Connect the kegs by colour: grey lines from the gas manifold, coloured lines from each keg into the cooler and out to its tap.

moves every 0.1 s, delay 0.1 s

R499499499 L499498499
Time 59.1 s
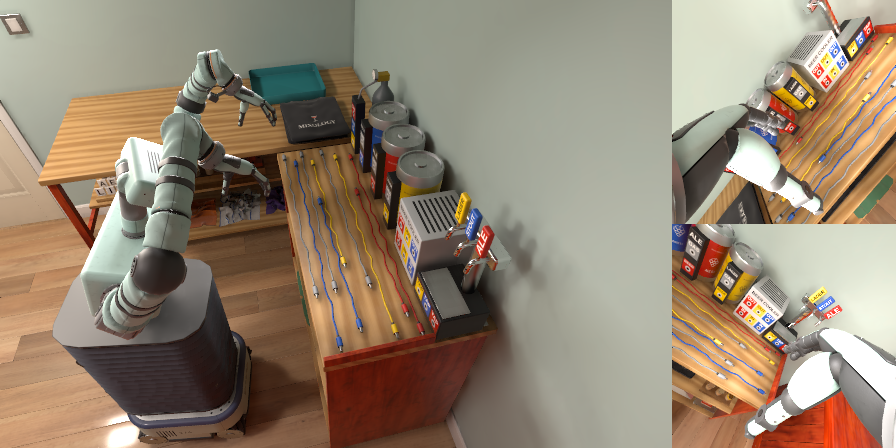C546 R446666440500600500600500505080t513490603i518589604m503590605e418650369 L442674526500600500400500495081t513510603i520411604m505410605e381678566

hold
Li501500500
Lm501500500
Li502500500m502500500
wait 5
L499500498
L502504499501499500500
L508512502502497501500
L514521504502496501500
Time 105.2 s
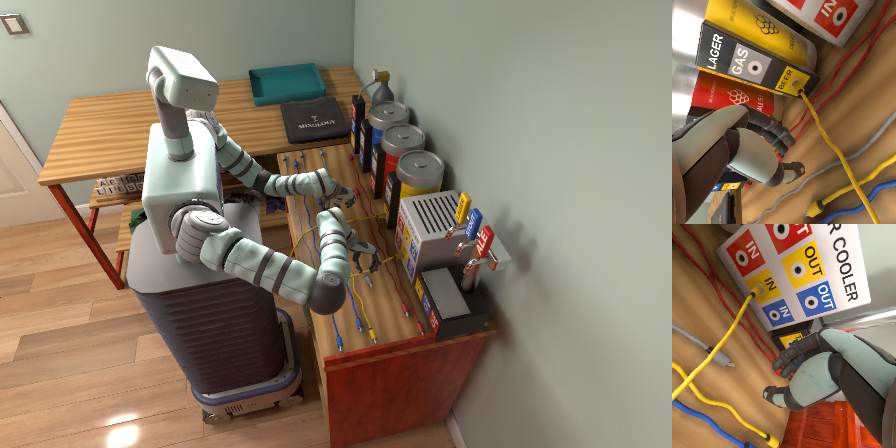C546 R524751438503595468599500512020t513523604i520556605m505556606e494691376 L509751508488595530407500464020t513477604i520444605m506444605e437740527

B501439500
R498498501 B501442500
B500449500
B500457501
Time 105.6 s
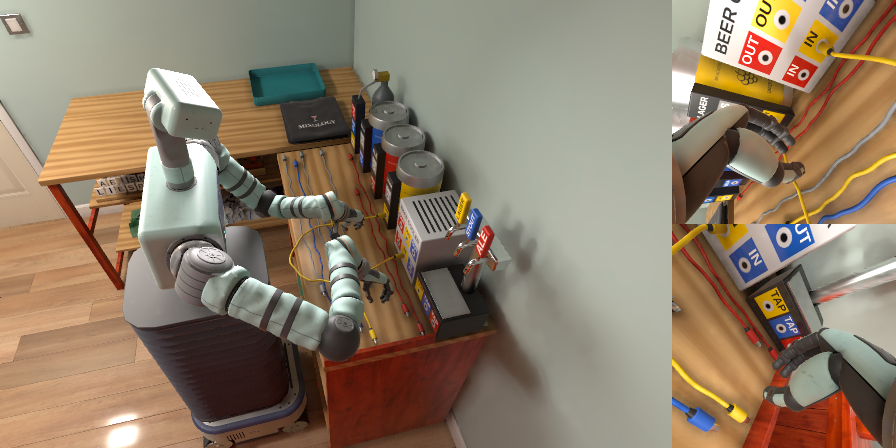C546 R531751410503595469599500512020t513523604i520556605m505556606e500691351 L515751481488595530407500464020t513477604i520444605m506444605e442740502

B501468501
B500480500
hold
hold
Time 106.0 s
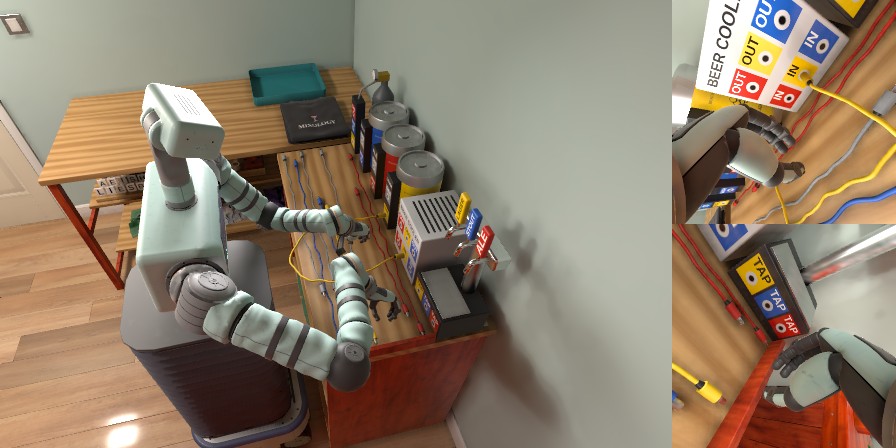C546 R532751404504595469599500512020t513523604i520556605m505556606e503691343 L516751474488595530407500464020t513477604i520444605m506444605e444740493

hold
hold
hold
hold
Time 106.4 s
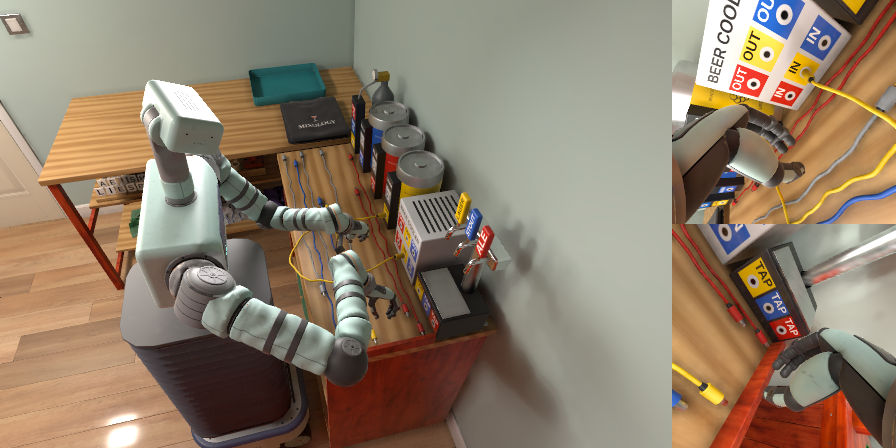C546 R532751405504595468599500512020t513523604i520556605m505556606e502691342 L516751475488595530407500464020t513477604i520444605m506444605e444740493

L499498499
hold
hold
hold
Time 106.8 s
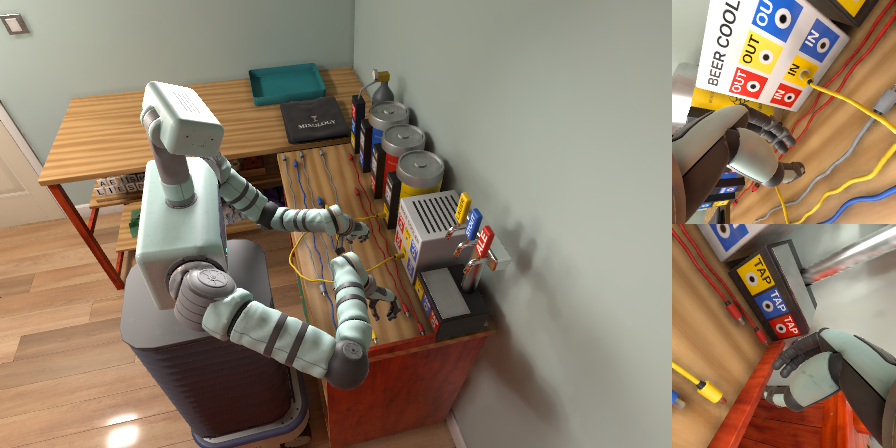C546 R532751404504595468599500512020t513523604i520556605m505556606e502691342 L516751475488595530407500464020t513477604i520444605m506444605e444740493

R503498502501498494500 L500498501501501497500
R509498503503496488500 L502498500502502494500
R516498504504495483500 L505498502503503491500
R523499506504494480500 L508499503503504488500
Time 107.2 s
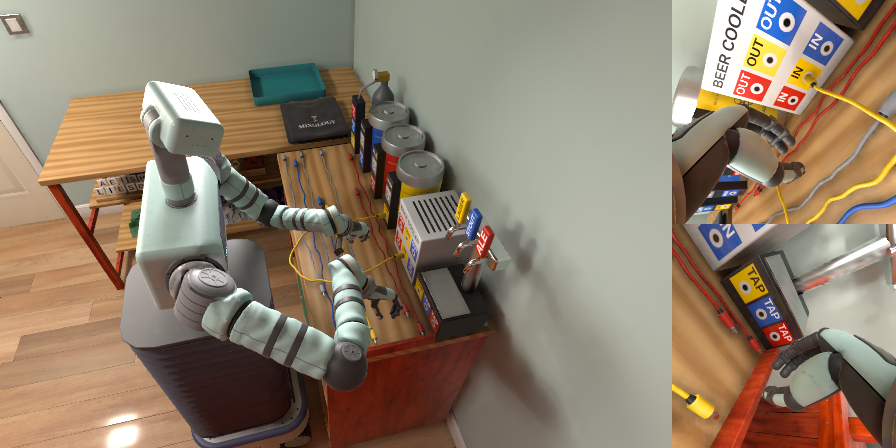C546 R538751406524593473596480518020t513523604i520556605m505556606e501693341 L519751475500594533406511467020t513477604i520444605m506444605e444739497

R528503508505493478500 L511499504504505486500
R530508509505493478500e499509504 L512499505504505485500
R528514508504494481500e500510509 L512499505504505486500
R525519506504495485500e499513511 L512499504504504486500
